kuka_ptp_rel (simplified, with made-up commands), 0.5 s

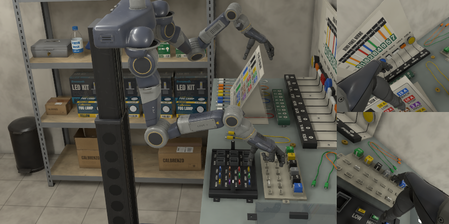R joints -6 11 13 94 3 -65 -9, 524 -225 85, 5 0 -100, 100 1 5, 96, tips 15 -12 123, 23 105 124, 6 104 125, -10 40 66, -21 39 59. L joints 56 58 -49 105 46 -98 19, 510 302 322, 0 0 -100, -100 0 0, 96, tips 15 12 123, 21 -106 124, 4 -106 125, -13 -107 122, -28 -104 102. Torso joints 730. Base. Camera 406 -1758 1035, -14 89 -43, 99 13 -5

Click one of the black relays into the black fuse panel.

R: PTP_REL {A1 -0.91, A2 1.95, A3 -0.66, A4 -2.40, A5 -1.40, A6 0.60, A7 1.65}
R: GRIP(68.5)
R: SET_thumb({thumb_x -0.5, thumb_y 19.7, thumb_z 1.2})
R: SET_index({index_x 0.6, index_y -18.4, index_z 1.1})
R: SET_middle({middle_x -0.1, middle_y -16.9, middle_z 0.2})
L: PTP_REL {A1 -0.02, A2 0.01, A3 -0.01, A4 -0.06, A5 -0.01, A6 0.03, A7 -0.02}
